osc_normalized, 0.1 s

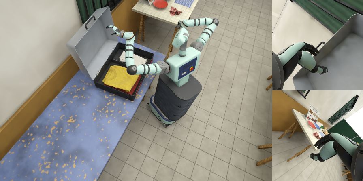R 453 -324 268, 21 -15 -97, 79 -55 25, 26, tips 13 20 104, 18 58 105, 4 59 105. L 566 480 492, 70 46 -55, -46 -30 -84, 53, tips 12 -6 105, 18 -72 105, 3 -72 105. Base. Camera -554 1020 1536, 40 -32 -86, -57 -82 4

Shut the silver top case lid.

[0.000, 0.000, 0.000, 0.000, 0.000, 0.000, 0.35, 0.000, 0.000, 0.000, 0.000, 0.000, 0.000, 0.000, 0.000, 0.000, 0.012, 0.053, 0.049, 0.030, -0.039, 0.008, -0.31, 0.000, 0.000, 0.000, 0.000, 0.000, 0.000, 0.000, 0.000, 0.000, 0.000, 0.000, 0.000]
